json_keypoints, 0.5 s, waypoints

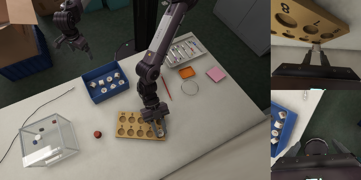R 551 -38 95, 0 0 -100, 0 -100 0, 110. L 711 506 61, 53 62 -57, -76 65 0, 29. Camera 863 489 745, -36 -23 -90, -49 87 -3
{"right": {"points": [551.1, -37.6, 214.8, 550.8, 27.1, 94.7, 550.9, -102.9, 95.0]}, "left": {"points": [647.9, 431.6, 129.6, 692.9, 522.3, 60.6, 730.1, 490.7, 60.7]}}

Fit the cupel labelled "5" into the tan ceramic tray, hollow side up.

{"right": {"points": [551.1, -37.9, 214.9, 550.9, 27.0, 94.9, 551.0, -103.0, 95.0]}, "left": {"points": [647.7, 432.0, 126.6, 695.8, 519.9, 57.6, 726.5, 494.0, 57.7]}}
